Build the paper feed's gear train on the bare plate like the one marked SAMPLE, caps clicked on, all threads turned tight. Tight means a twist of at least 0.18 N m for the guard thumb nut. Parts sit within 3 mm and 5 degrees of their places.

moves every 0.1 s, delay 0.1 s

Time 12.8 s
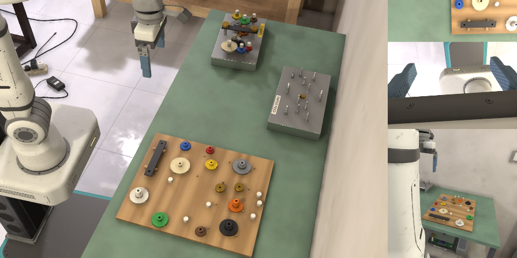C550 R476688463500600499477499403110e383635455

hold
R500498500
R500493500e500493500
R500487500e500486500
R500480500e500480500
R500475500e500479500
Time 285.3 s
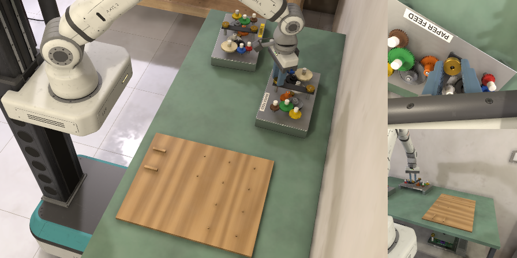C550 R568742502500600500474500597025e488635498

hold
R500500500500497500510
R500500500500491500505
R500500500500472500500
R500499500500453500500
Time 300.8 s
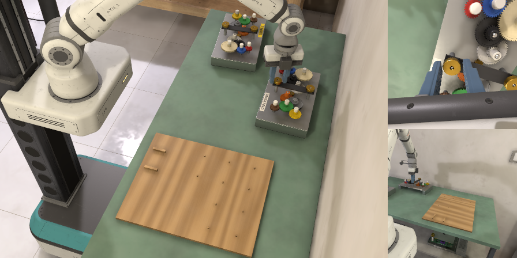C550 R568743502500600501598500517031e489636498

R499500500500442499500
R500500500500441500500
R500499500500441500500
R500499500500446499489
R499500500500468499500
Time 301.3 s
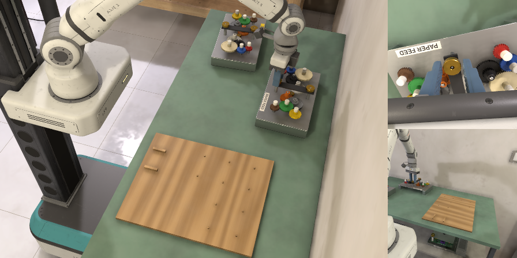C550 R568742502499600500535500594031e489636498

R499500500500495500500
R500500500500525501500
R500500500500546500500
R500500500500557500494
R500501500500559500500
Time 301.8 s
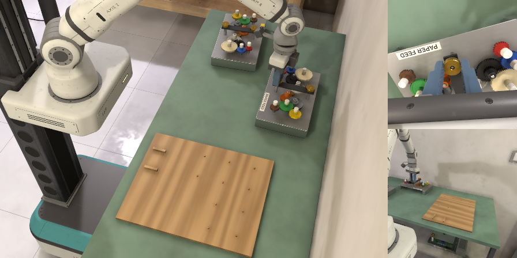C550 R568742502500600500557500582025e489636498

R500501500500559501500
R500502500500558501500
R500502500500558501500
R500502500500559501500
R500502500500559501500
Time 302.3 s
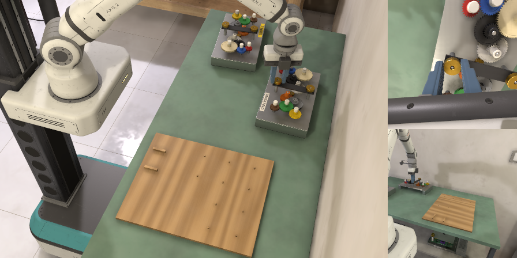C550 R568743502500600500600500492025e489636498

R500502500500559501500
R500502500500559500500
R500502500500558500500
R500502500500558501500
R500502500500559501500
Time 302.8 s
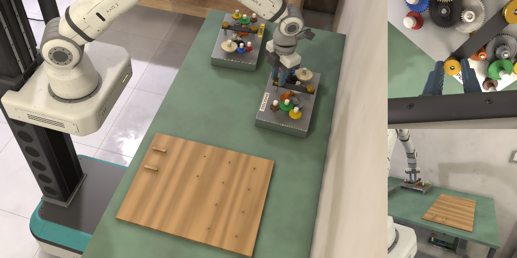C550 R568743502501600500543500410025e488635498

R500502500500559501500
R500502500500559500500
R500502500500559500500
R500502500500558500500
R500502500500558500500
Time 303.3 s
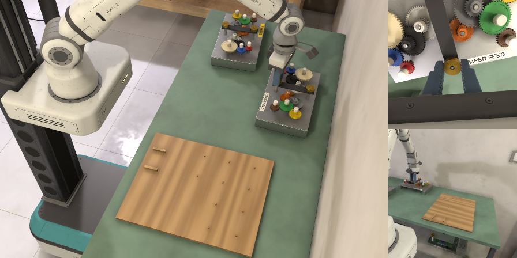C550 R568743502500600500443500418024e489635498

R500502500500559500500
R500502500500559500500
R500502500500559500500
R500501500500559500500
R500501500501558500500
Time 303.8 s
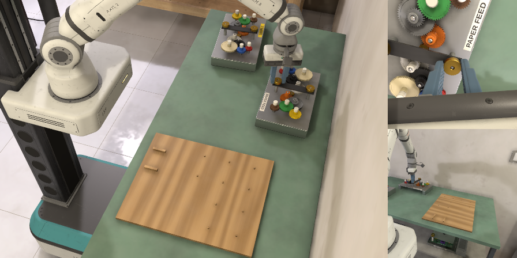C550 R568743502500600499400500508024e489635498

R500501500501558500500
R500500500500559501500
R500500500500559501500
R500500500500555500500
R500500500500535500500
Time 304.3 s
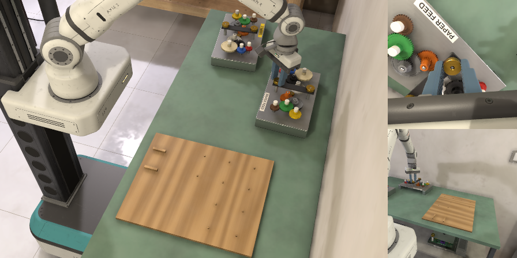C550 R568743502500600500456500590025e489636498

R500500500500514500500
hold
hold
R500500500500497500510
R500500500500491500506
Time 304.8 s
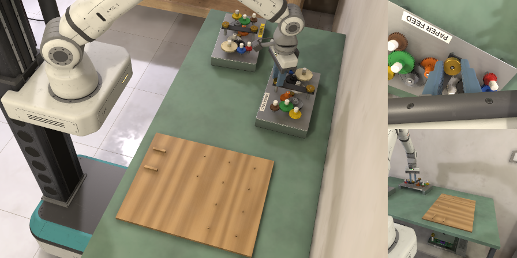C550 R568743502500600500476500597024e489636498

R500500500500473500500
R500500500500456500500
R500499500500446500500
R499499500500444500500
R500500500500444500500
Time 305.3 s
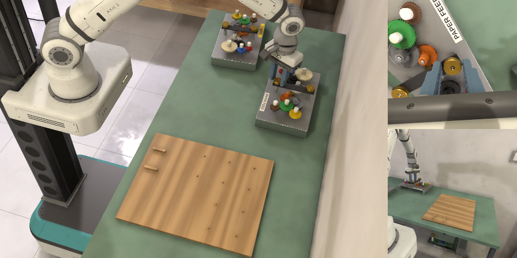C550 R568743502500600499422500563030e489636498

R500500500501444500500
R500500500501444500500
R500499500500444499500
R500500500500444499500
R500500500500444500500
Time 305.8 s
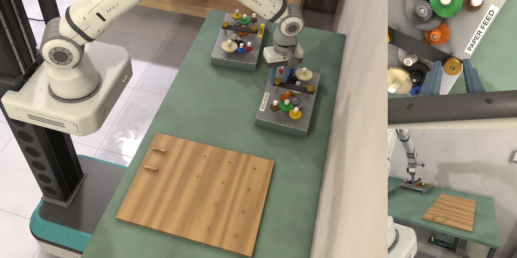C550 R568743502500600500405500469030e489635498

R500500500500445500500
R500499500500444500500
R499499500500444500500
R500500500500444500500
R500500500500444499500
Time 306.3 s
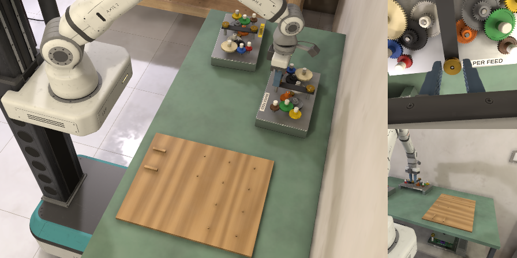C550 R568743502500600500465500406030e489635498

R500500500500444499500
R499499500500444500500
R500500500500444500500
R500500500500445500500
R500500500500445500500
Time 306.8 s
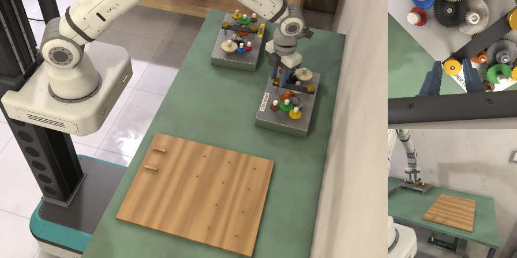C550 R568743502500600501567500426030e489635498

R500499500500444499500
R500500500500444499500
R499500500500444500500
R499500500500444500500
R500500500500444500500
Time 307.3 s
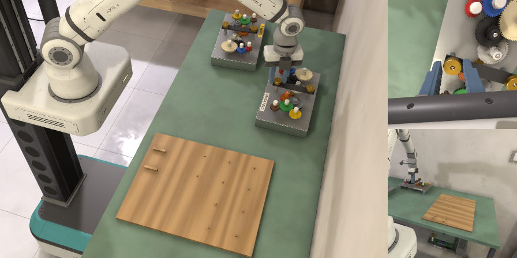C550 R568743502500600500599500516030e489636498

R500499500500444499500
R500499500500444499500
R499500500500448500469
R500500500500469500500
R500500500500496500500
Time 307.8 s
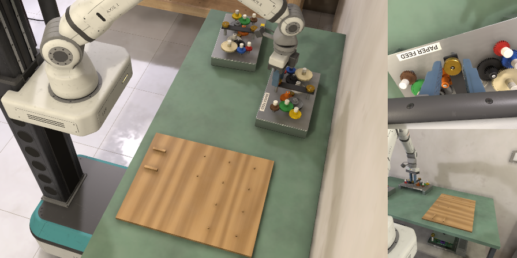C550 R568743502499600500545500590028e489636498

R500500500500524500500
R500500500500544500500
R500500500500553500500
R500500500500555500500
R500501500500555500500
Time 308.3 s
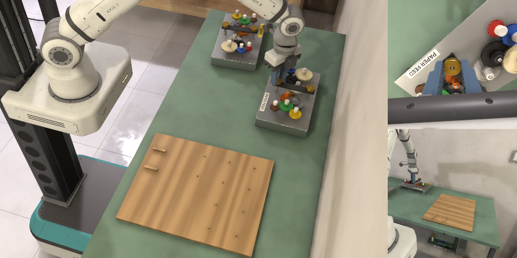C550 R568743502500600500587500550025e489636498

R500501500500555500500
R500502500500555500500
R500502500500555501500
R500503500500555501500
R500503500500555501500
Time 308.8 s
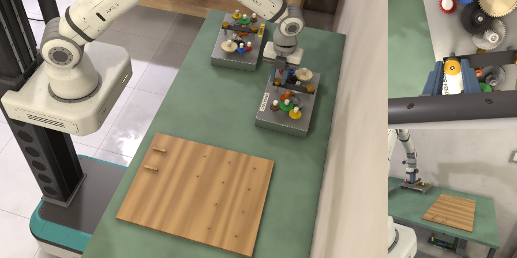C550 R568743502500600500590500456025e489636498

R500503500500555500500
R500504500500555500500
R500504500500555501500
R500504500500555501500
R500505500500555500500
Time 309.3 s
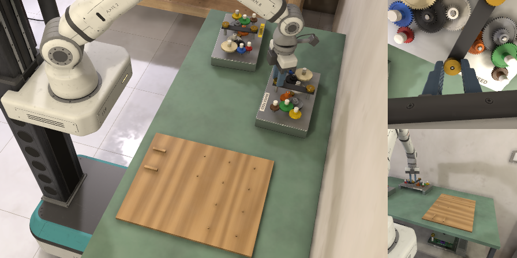C550 R568743502500600500513500401025e489636498

R500505500500555500500
R500505500501554500500
R500505500501554501500
R500505500500555501500
R500504500500555501500
